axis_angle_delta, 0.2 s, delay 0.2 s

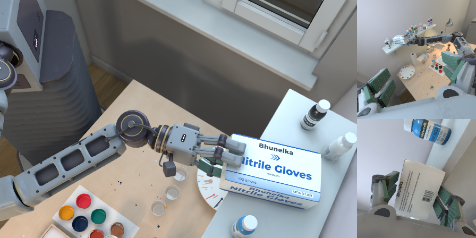R 632 -578 594, 91 -42 0, 1 0 -100, 88. L 345 21 803, 24 -87 -44, -96 -29 4, 112. Camera 453 -804 1264, 9 45 -89, 99 -11 5

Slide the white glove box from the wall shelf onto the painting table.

right position: -0.1 0.0 0.0; rotation: -0.63 -0.63 -0.45 0.1; gripper: 7.1
left position: -0.1 0.1 0.0; rotation: -0.72 -0.69 -0.01 0.1
